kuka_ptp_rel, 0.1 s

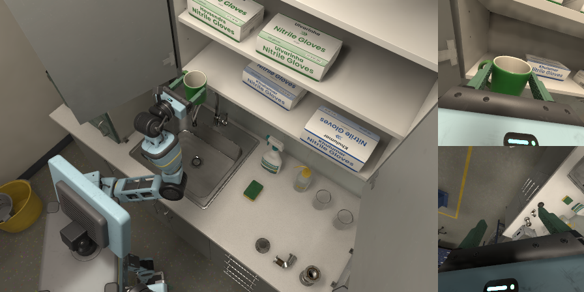R joints -3 146 61 78 -39 116 -139, 295 -253 1524, 18 0 -98, 0 100 0, 110. L joints 112 -11 15 93 124 89 -20, 431 413 1655, 73 69 -1, 69 -73 0, 77. Torso joints 514. Camera 409 -354 2547, 7 50 -86, 99 -14 1

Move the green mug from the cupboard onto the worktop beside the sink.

R: PTP_REL {A1 0.07, A2 -0.04, A3 0.02, A4 -0.03, A5 -0.02, A6 0.05, A7 -0.02}
L: PTP_REL {A1 -1.76, A2 -0.79, A3 -2.61, A4 2.06, A5 -0.66, A6 1.87, A7 1.02}
L: GRIP(67.2)
